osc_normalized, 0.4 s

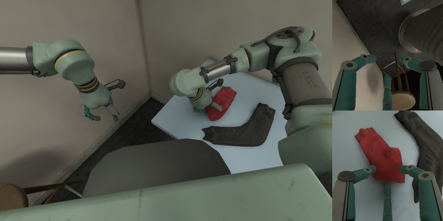R 419 -260 875, 10 -63 -77, -92 25 -32, 60, tips 0 -38 146, 33 19 147, -33 19 147. L 401 177 931, 0 1 -100, -63 -78 0, 60, tips 0 38 147, 33 -19 147, -33 -19 147. Base. Head -8 56. Camera 96 -10 1365, 55 -8 -83, -14 -99 0

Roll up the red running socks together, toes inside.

[0.002, -0.018, -0.071, -0.003, -0.001, -0.005, 0.38, 0.000, 0.039, 0.000, -0.039, -0.026, 0.000, 0.041, -0.020, -0.002, 0.000, 0.000, 0.000, 0.000, 0.000, 0.000, 0.16, 0.000, 0.000, 0.000, 0.000, 0.000, 0.000, 0.000, 0.000, 0.000, 0.000, 0.000, 0.000, 0.000, 0.000]
